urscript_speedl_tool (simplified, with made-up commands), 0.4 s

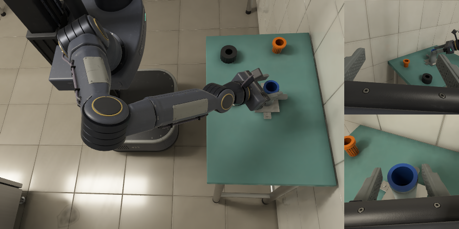R 217 796 428, 77 50 39, 45 0 -89, 60. L -51 540 945, 79 7 -61, -61 4 -79, 110. Base. Camera 1721, -10 91 40, 99 11 0

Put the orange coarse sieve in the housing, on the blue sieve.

right: speedl(in_tool([0.003, -0.003, -0.029, 0.00, 0.00, 0.00]), a=5)
right: rq_move(85)
left: speedl(in_tool([0.000, 0.000, 0.001, 0.00, 0.00, 0.00]), a=5)
left: rq_move(0)
set_base([0.000, 0.000, 0.000])
